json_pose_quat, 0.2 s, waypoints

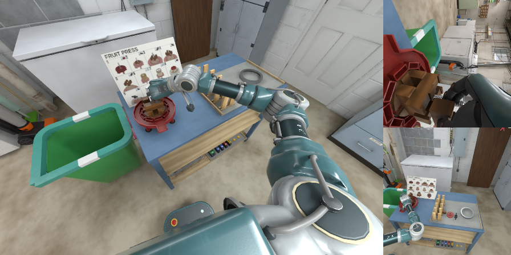R 622 -27 185, 75 8 -65, -10 99 0, 20, tips 13 29 124, 23 63 125, 4 63 126, -10 43 56, -22 42 51. Base. Head -18 55. Camera 122 -27 593, 54 -18 -82, -32 -95 0
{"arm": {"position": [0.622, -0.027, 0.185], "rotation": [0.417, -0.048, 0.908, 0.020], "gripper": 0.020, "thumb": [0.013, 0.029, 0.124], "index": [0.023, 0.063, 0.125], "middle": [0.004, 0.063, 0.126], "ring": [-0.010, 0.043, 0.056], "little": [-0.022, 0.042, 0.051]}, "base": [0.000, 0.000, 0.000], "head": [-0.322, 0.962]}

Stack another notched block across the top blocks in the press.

{"arm": {"position": [0.623, -0.027, 0.185], "rotation": [0.417, -0.048, 0.907, 0.020], "gripper": 0.005, "thumb": [0.018, 0.063, 0.109], "index": [0.021, 0.045, 0.118], "middle": [0.005, 0.044, 0.116], "little": [-0.021, 0.041, 0.051]}, "head": [-0.321, 0.961]}
